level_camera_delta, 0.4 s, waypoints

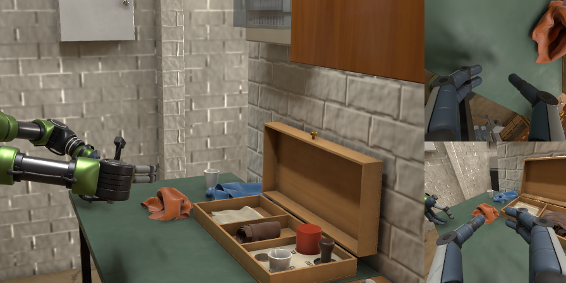R -177 380 1319, 40 21 89, 91 0 -41, 34, tips 0 -26 145, 12 25 147, -12 25 146. L -344 534 1610, 39 90 -19, 82 -43 -38, 46, tips 0 32 145, 12 -31 147, -12 -31 147. Base. Camera 586, 0 23 97, 100 0 0

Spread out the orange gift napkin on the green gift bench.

R500500500500500500501t500500500i500500500m500500500 L618478468520498544499t500500500i500501500m500500500 B500500500
